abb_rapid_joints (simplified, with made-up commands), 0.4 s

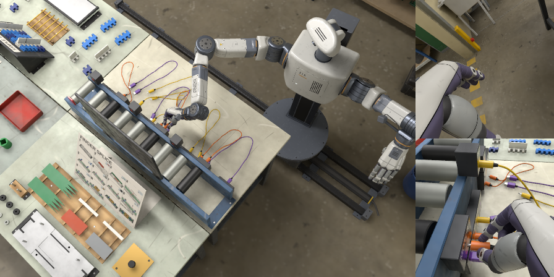R joints 106 57 -109 89 -129 95 -27, 630 -499 123, 55 -20 -81, -35 -94 -1, 0, tips 10 38 123, 16 58 126, 6 45 62, -10 43 56, -22 42 51. L joints 129 66 -72 92 91 -110 26, 448 399 418, 0 0 -100, -100 0 0, 96, tips 15 12 123, 21 -106 124, 4 -106 125, -13 -107 122, -28 -104 102. Torso joints 575. Base. Camera 1171 133 1880, -31 -22 -93, -52 85 -3
T_ROB_R: MoveAbsJ [105.6,57.3,-109.4,89.2,-129.4,95.5,-27.0], v10, fine, tool0;
T_ROB_R: g_MoveTo 0.0;
T_ROB_R: Set_thumb [9.9,37.9,123.4];
T_ROB_R: Set_index [15.7,58.4,125.6];
T_ROB_R: Set_middle [6.4,45.0,62.4];
T_ROB_R: Set_ring [-10.1,42.7,55.8];
T_ROB_R: Set_little [-21.7,41.7,50.8];
T_ROB_L: MoveAbsJ [128.6,65.9,-71.7,91.6,91.2,-109.7,26.0], v10, fine, tool0;
T_ROB_L: g_MoveTo 96.0;
T_ROB_L: Set_thumb [15.1,12.0,123.1];
T_ROB_L: Set_index [21.1,-105.7,124.2];
T_ROB_L: Set_middle [4.0,-106.2,125.3];
T_ROB_L: Set_ring [-12.5,-106.9,121.5];
T_ROB_L: Set_little [-28.1,-104.4,102.2];
Set_torso [574.9];
Set_base [0.0,0.0,0.0];

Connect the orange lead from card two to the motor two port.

T_ROB_R: MoveAbsJ [105.0,55.8,-109.3,87.1,-129.3,94.3,-27.4], v30, fine, tool0;
T_ROB_R: Set_thumb [21.5,72.3,105.9];
T_ROB_R: Set_index [24.1,20.8,104.1];
T_ROB_R: Set_ring [-10.6,42.2,56.4];
T_ROB_R: Set_little [-21.3,41.7,50.7];
T_ROB_L: MoveAbsJ [128.3,65.7,-71.9,91.2,91.0,-109.5,25.8], v10, fine, tool0;
